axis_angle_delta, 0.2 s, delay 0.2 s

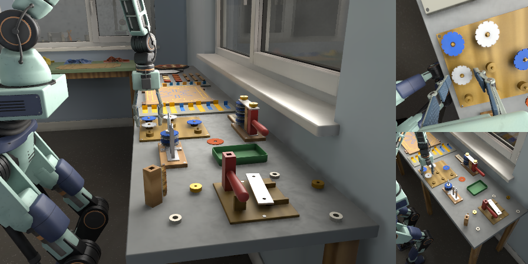R 368 178 31, 1 0 -100, 100 0 1, 68. Base. Camera 366 -1000 384, 15 93 -33, 99 -16 -1

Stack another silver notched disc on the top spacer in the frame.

position: 0.0 0.0 0.0; gripper: 4.8
base: 0.0 0.0 0.0
